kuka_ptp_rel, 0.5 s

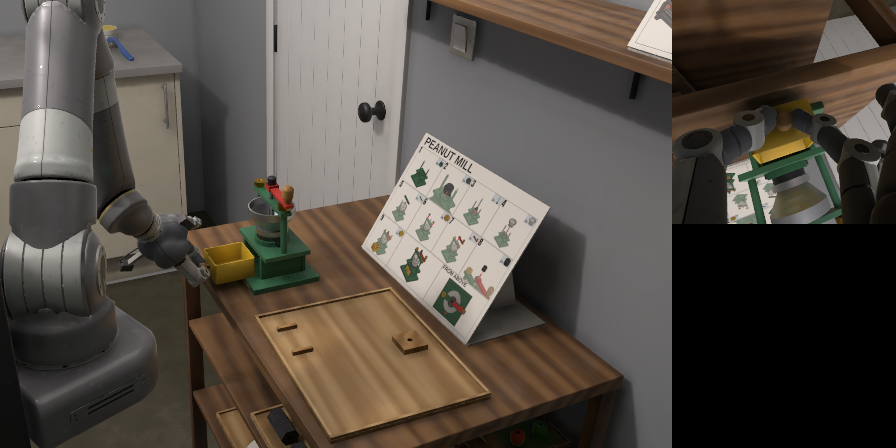R joints -50 33 -5 135 -139 37 101, 503 273 47, 67 5 -74, 32 88 35, 10, tips 0 -18 175, 30 95 176, 0 15 177, -30 106 172. Torso joints 760. Camera -350 -863 855, 67 60 -45, 68 -73 4

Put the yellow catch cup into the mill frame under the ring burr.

PTP_REL {A1 3.43, A2 0.61, A3 -0.35, A4 -1.90, A5 -2.82, A6 -1.78, A7 0.20}
GRIP(0.0)
